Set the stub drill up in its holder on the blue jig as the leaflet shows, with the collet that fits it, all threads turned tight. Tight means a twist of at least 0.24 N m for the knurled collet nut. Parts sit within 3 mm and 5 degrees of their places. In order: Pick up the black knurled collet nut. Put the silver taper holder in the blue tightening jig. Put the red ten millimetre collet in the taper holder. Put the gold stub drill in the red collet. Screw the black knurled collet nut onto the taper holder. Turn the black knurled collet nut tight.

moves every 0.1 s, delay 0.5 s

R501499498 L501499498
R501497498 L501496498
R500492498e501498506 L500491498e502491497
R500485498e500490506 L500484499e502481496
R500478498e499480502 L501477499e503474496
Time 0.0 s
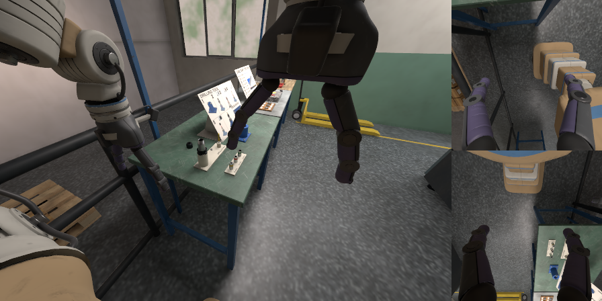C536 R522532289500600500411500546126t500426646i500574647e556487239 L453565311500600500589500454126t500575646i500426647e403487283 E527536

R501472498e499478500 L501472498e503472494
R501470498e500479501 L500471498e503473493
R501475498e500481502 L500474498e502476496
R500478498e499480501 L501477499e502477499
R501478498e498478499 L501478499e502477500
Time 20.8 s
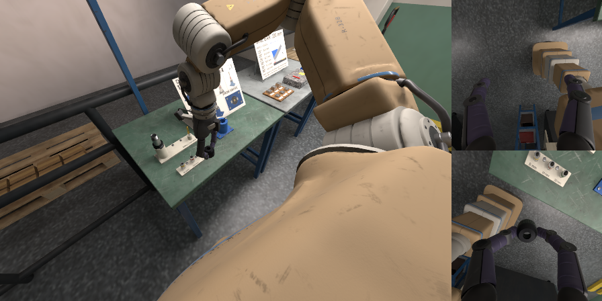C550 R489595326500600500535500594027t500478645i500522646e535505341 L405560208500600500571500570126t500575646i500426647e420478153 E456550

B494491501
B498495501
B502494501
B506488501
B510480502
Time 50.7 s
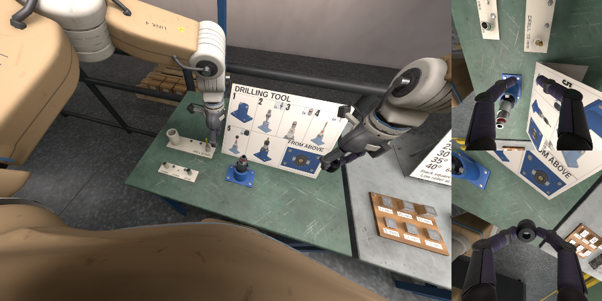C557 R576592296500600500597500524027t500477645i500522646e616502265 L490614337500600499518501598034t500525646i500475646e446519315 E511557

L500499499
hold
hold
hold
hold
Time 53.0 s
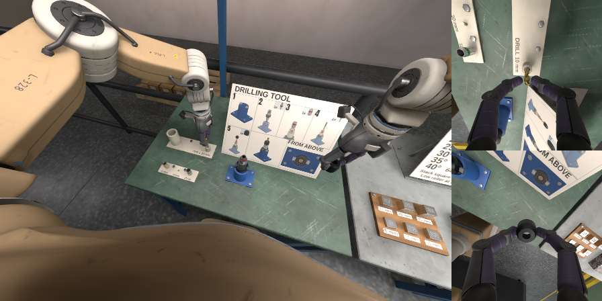C557 R576592296500600500597500524027t500477645i500522646e616502265 L482628344500600500518500598011t500514646i500487647e444528317 E511557

Lt500473483i500539471
Lt500471481i500541469
Lt500471482
L495499500501500501500t500479487i500531478
Lt500477485i500534474
Lt500502503i500498504
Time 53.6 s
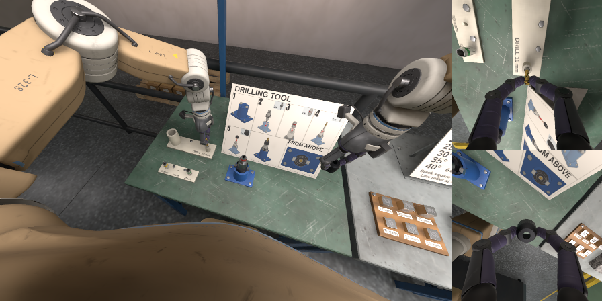C557 R576592296500600500597500524027t500477645i500522646e616502265 L482628344500600500518500598004t500511645i500491646e444528317 E511557

L495497500
L495491500i500500503
L496482499t500495497i500509495
L499467497t500482490i500527482
L503454493t500472481i500541466
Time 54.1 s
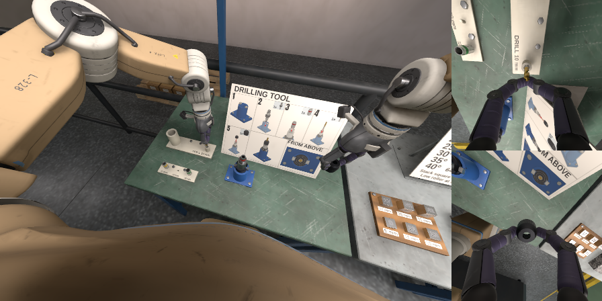C557 R576592296500600500597500524027t500477645i500522646e615502266 L483628344501600500519500598000t500506643i500497643e443528317 E511557

L513448486t500472482i500539468
L520452481t500473482i500539469e511470490
L527457475e518472488
L532464470
L536470467
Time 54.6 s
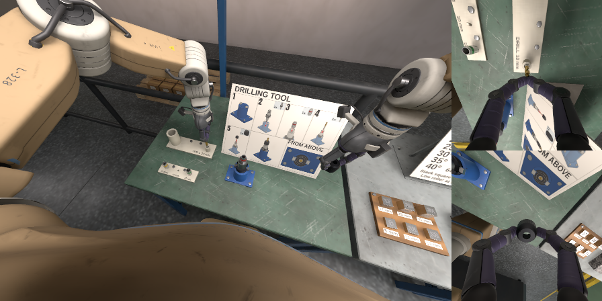C557 R576592296500600500597500524027t500477645i500522646e616502265 L483619343500600501519499598000t500507644i500497645e442520316 E511557

L537474466
L537475465t500479487i500533476
L537476465t500485491i500525484
L534480467t500491495i500516491
L529486472t500498498i500507496e527490481
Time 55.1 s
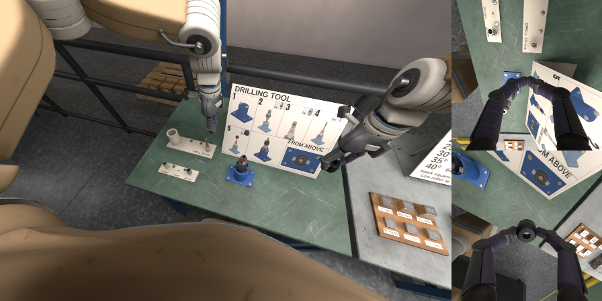C557 R576592296500600500597500524027t500477645i500522646e616502265 L496597332500600501519499598000t500506644i500496645e450507310 E511557

L519498481t500503500i500499500e519494486
L509508490i500499500
L502509496i500499500
Lt500503501i500497502
hold
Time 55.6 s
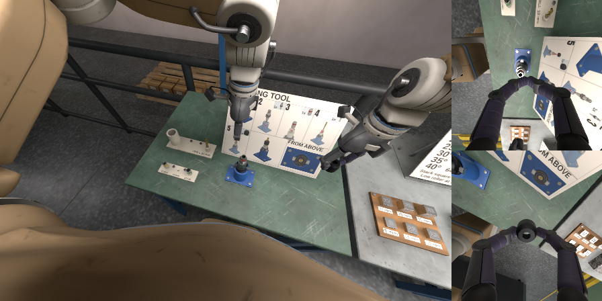C557 R576592296500600500597500524027t500477645i500522646e615502266 L515586316500600500519500598000t500507644i500496645e465501302 E511557

Lt500501501i500499501
hold
Li500502500
L498499500t500498501
L497499500t500495498i500510495
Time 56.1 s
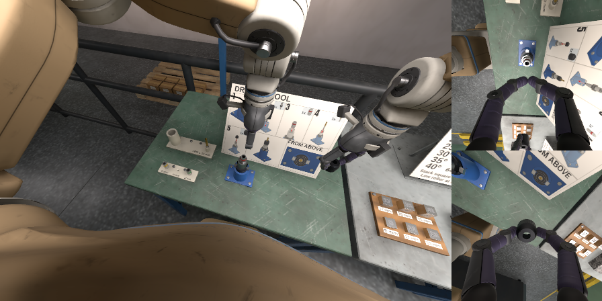C557 R576592297500600500597500524027t500477645i500522646e615502266 L519588312500600500519500598001t500511645i500494646e467502300 E511557

Lt500483491i500527483
Lt500473482i500539469
Lt500478487i500532477
Lt500486492i500523485
L495501501t500489493i500519488
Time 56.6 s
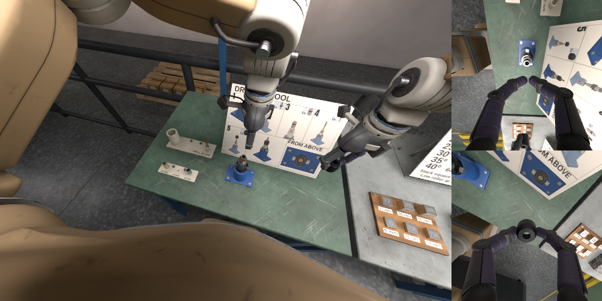C557 R576592297500600500597500524027t500477645i500522646e615502266 L519588313500600500519500598000t500511646i500494647e467502301 E511557

L490505506t500500498i500503496
L481512513t500513501i500483502
L472520521t500517502i500476503
L465525528
L461528531t500507501i500488502
L461527531
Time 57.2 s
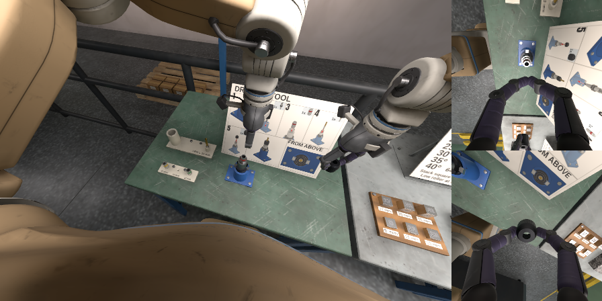C557 R576592297500600500597500524027t500477645i500522646e615502266 L518589313500600500519500598000t500509644i500498644e465502302 E511557

L461527531t500499500
L462527530i500501499
L463528529
L468527525t500499500
L477524518i500501500
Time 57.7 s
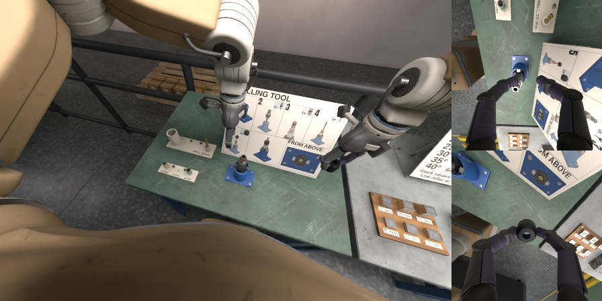C557 R576592296500600500597500524027t500477645i500522646e616502265 L503601326500600500519500598033t500526645i500476647e453509310 E511557

L485523512t500499500
L490524507e498523505
L493523504t500499500i500501500
L496520501t500499501
L499514500
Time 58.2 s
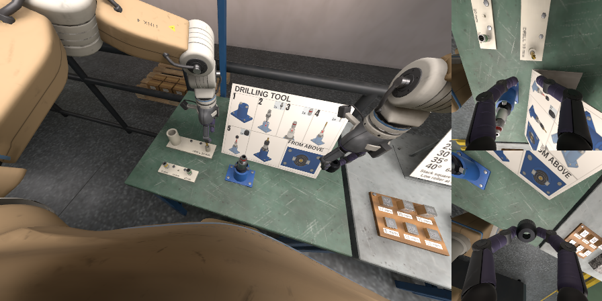C557 R576592296500600500597500524027t500477645i500522646e616502265 L485617341500600500519500598031t500524645i500477646e444519315 E511557

hold
hold
L499498498
hold
hold
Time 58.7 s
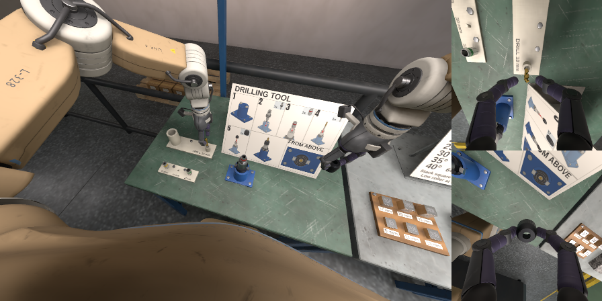C557 R576592296500600500597500524027t500477645i500522646e616502265 L482627344500600500519500598029t500523646i500478646e444527317 E511557

Lt500494500i500505500
L498499499
Lt500494500
Lt500494500i500505500
Lt500494500i500505500
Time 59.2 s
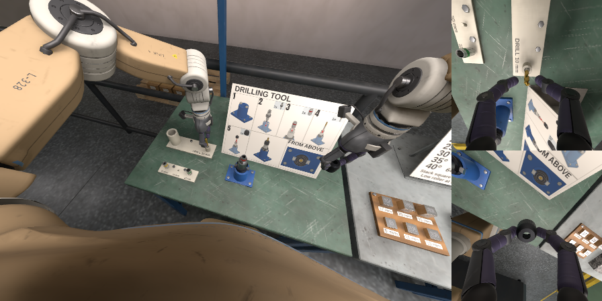C557 R576592296500600500597500524027t500477645i500522646e616502265 L482628344500600500519500598029t500523646i500478646e444528317 E511557

Lt500494500i500505500
Lt500494500i500505500
Lt500494500i500505500
Lt500496498i500505498
Lt500491495i500514493
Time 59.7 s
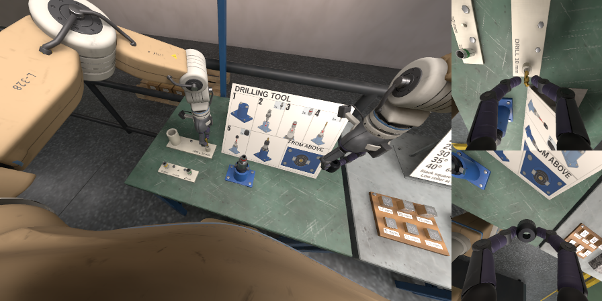C557 R576592296500600500597500524027t500477645i500522646e616502265 L481628344500600500519500598013t500514646i500484647e443528317 E511557

Lt500486492i500523488
Lt500484492i500524488
Lt500484492
hold
hold
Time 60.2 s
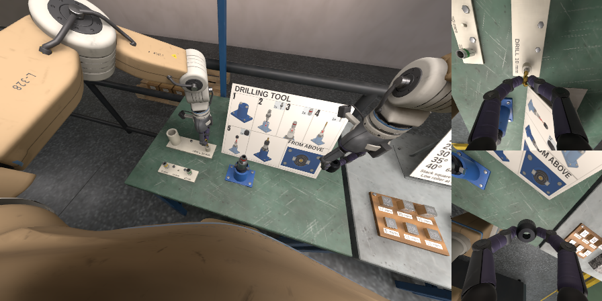C557 R576592296500600500597500524027t500477645i500522646e616502265 L481628344500600500519500598006t500509646i500487647e443528317 E511557

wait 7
L499491499
L500481498
L502466496
L506455493
L512450487
L518451481
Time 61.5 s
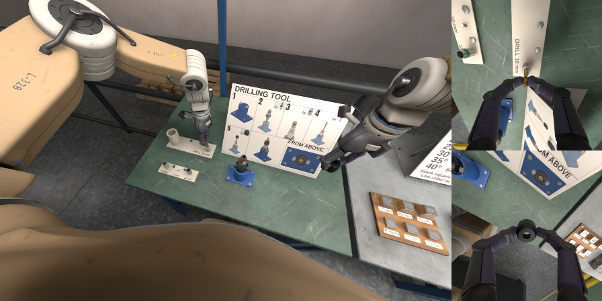C557 R576592296500600500597500524027t500477645i500522646e616502265 L481628344500600500519500598004t500509646i500488646e443527317 E511557

L525458475
L531463470
L534470467
L536473465
L537475465e530486485
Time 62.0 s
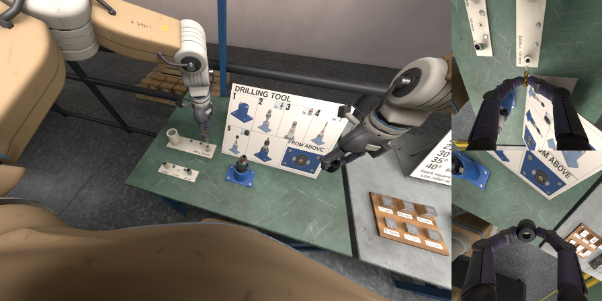C557 R576592296500600500597500524027t500477645i500522646e616502265 L485609341500600501519499598004t500509646i500488646e443514314 E511557

L536476466e531483481
L534480468e530486481
L528486472
L519498481
L508508491
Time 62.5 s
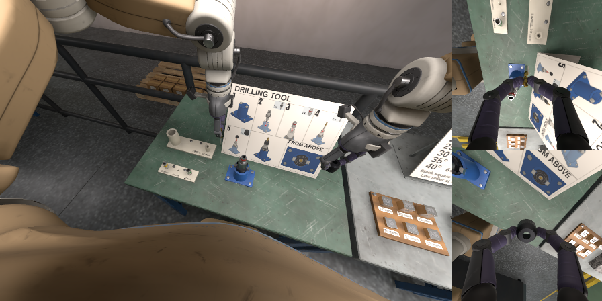C557 R576592296500600500597500524027t500477645i500522646e616502265 L502592326500600501519499598004t500509646i500488646e454505308 E511557

L501509497
hold
hold
L499498498
hold
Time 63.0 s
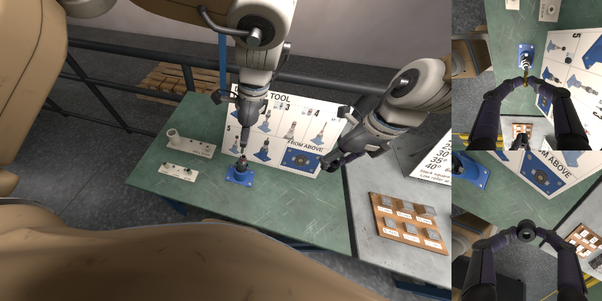C557 R576592297500600500597500524027t500477645i500522646e615502266 L517587313500600500519500598004t500509646i500488646e465502302 E511557

hold
L499502499
L500506499
L500510499
L499512499
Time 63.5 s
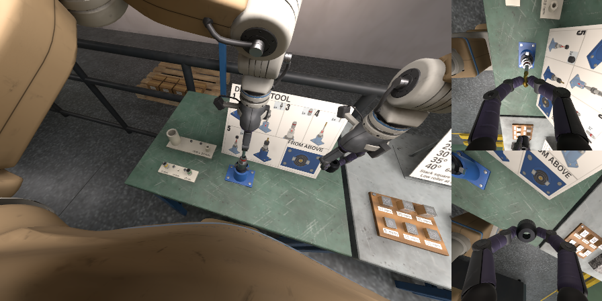C557 R576592296500600500597500524027t500477645i500522646e616502266 L517589313500600500519500598004t500509646i500488646e465503302 E511557

L499517499
L498520500
L498519500
L498517500
L499513499
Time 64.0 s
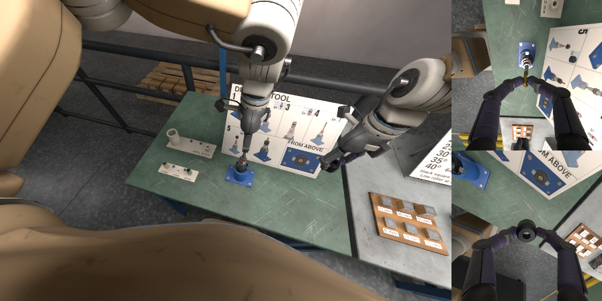C557 R576592296500600500597500524027t500477645i500522646e615502266 L518592313500600500518500598004t500509646i500488646e466505303 E511557

L499509499
L498504499
hold
hold
hold
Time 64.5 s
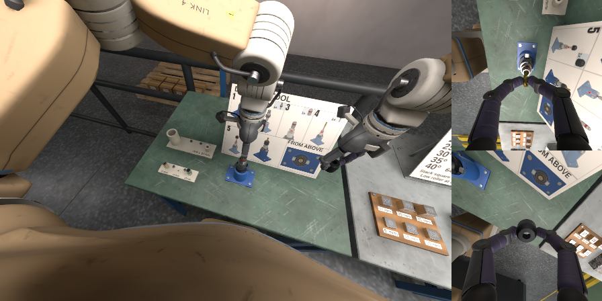C557 R576592296500600500597500524027t500477645i500522646e615502266 L518602313500600500519500598004t500509646i500488646e467511305 E511557

L499499499500499500500t500492497i500512495
Lt500499500i500501500
L499498499500499500500t500502500i500498500
L498497499t500504500i500496500
L496492499t500513499i500490499
L492486500500501500500t500513500i500489500
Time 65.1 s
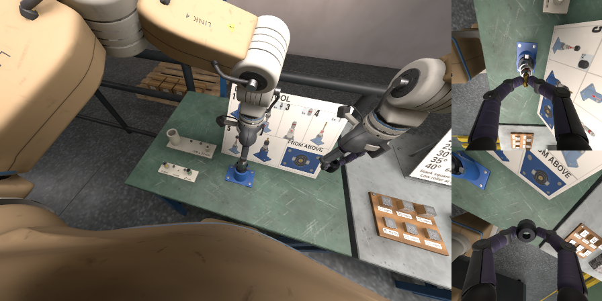C557 R576592296500600500597500524027t500477645i500522646e615502266 L518604313500600500518500598004t500509646i500488646e468512306 E511557

L477485501t500509500i500494501
R497498499 L461486502i500498501
R491498501500497500500 L449489504
R483498504500494500500 L444492505t500499500i500501500e450490510
R470499507500488500500 L443494505e448491506
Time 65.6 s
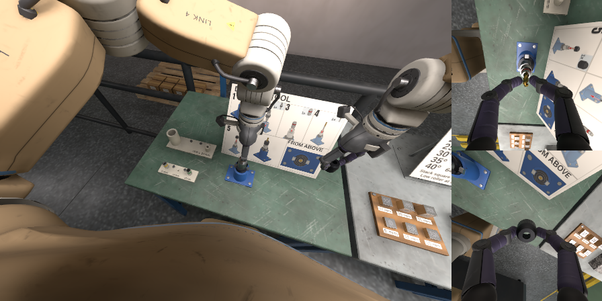C557 R576592296500600500597500524027t500477645i500522646e615502266 L517602313500600500517500598019t500517646i500482646e466510305 E511557

R459499510500483500500 L445494504e450493502
R450498512500480500500 L444494504e449496500
R447498514501479500500 L445494504e448497497
R445499514501478500500 L445494504e450498493
R447499513501478500500 L451495504e456499490
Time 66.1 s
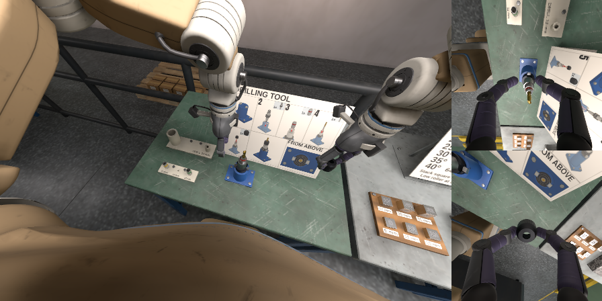C557 R572592298500600500596500529027t500477645i500522646e611502269 L496597315500600500518499598029t500523646i500478647e443505310 E511557

R448498513501478500500 L463495502
R449498514500479501500 L476496500
R452498513500479501500 L489497500
R456500512501480501500
R470504508501487501500
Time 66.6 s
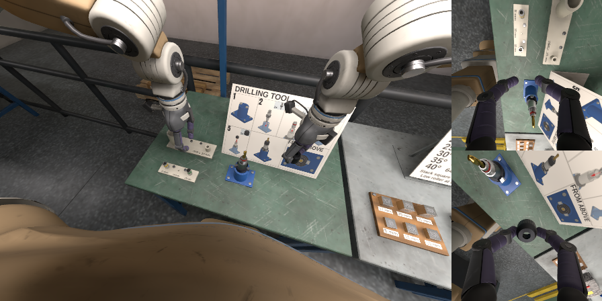C557 R546592305500600500579500562027t500477645i500521646e587501280 L468594318501600500518500598028t500522646i500478647e417503307 E511557

R484507504501494501500 L502499498500500500500
R495505500501498501500
hold
hold
hold
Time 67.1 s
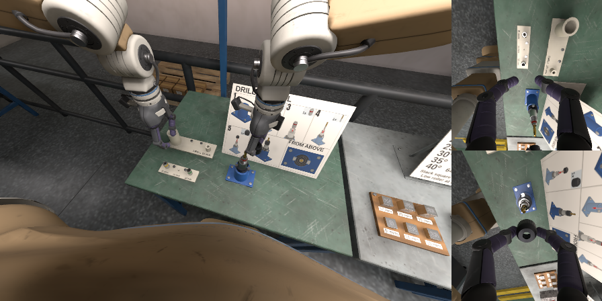C557 R522592312500600499551500586027t500477645i500521646e564503282 L460593319500600500518500598028t500522646i500478647e412503305 E511557

hold
hold
R502499499 L502498498
R503499498 L503498498
hold
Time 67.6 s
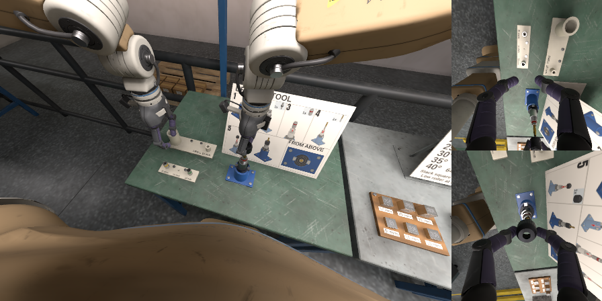C557 R519594312500600500549500587027t500477645i500521646e562504282 L460593319500600500518500598028t500522646i500478647e411503305 E511557

hold
hold
R500502499500500499500
R499505500
R500510499
R501514499
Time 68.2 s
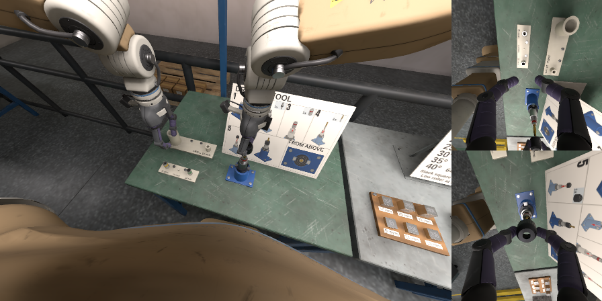C557 R519595312500600500549500587027t500477645i500521646e563504283 L460593319500600500518500598028t500522646i500478647e412503305 E511557

R501517498
R501517498
R501516498
R501514498
R501512499
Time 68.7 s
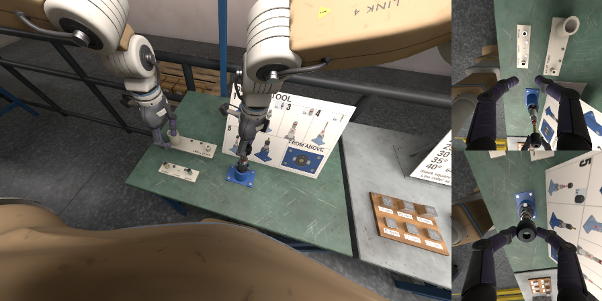C557 R519599313501600500549500587027t500477645i500521646e561507284 L460593319500600500518500598028t500522646i500478647e412503306 E511557

R501509499
R501508499
R501506498
R501503498
hold
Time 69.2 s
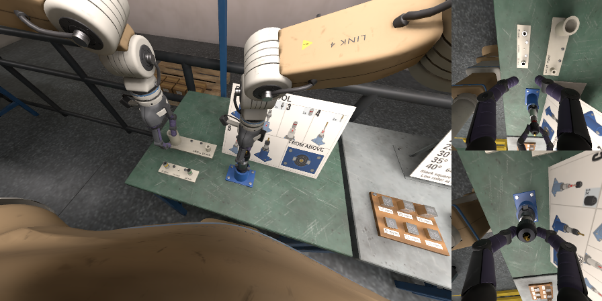C557 R519607313501600500549500587027t500477645i500521646e561512286 L460593318500600500518500598028t500522646i500478647e412503305 E511557

hold
R501500498500512500500
R501500498500527500500
R501500498500544500500
R501500498501556500500
R501500498501563500500
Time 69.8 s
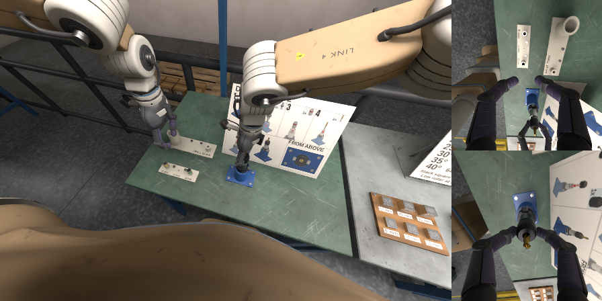C557 R519610313500600500549500587027t500477645i500521646e560514286 L460593319500600500518500598028t500522646i500478647e412503306 E511557

R501500498500563500500
R501500498500564500500e499509502
R500500498500564500500
R500499498500565500500e499504501
R501500498500565500500e497500500
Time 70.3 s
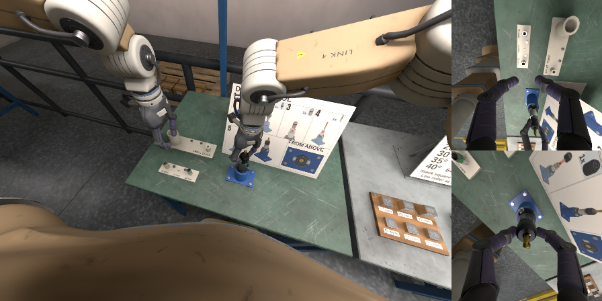C557 R519610313500600500592500539027t500477645i500521646e563519288 L460593319500600500518500598028t500522646i500478647e412503306 E511557

R500500499500565499500e496498499
R500499499500563500500e497502500
R501499499500563500500e498501500
R501500499500563500500e498501500
R501500499500563500500e497502500
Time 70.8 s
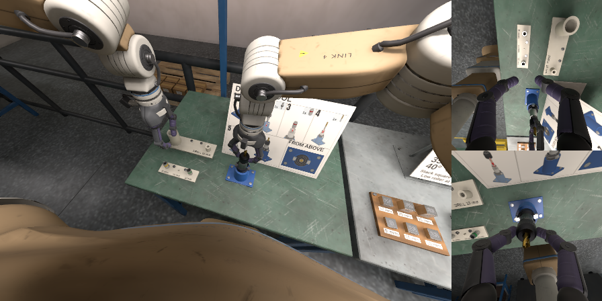C557 R519611312499600500575500434027t500477645i500521646e563522289 L460593319500600500518500598028t500522646i500478647e412503306 E511557

R501499499500565500500e499502500
R501499499500564500500e498501500
R501500499500564500500e500504501
R501500499500563500500e498501500
R501499499500564500500e499501500
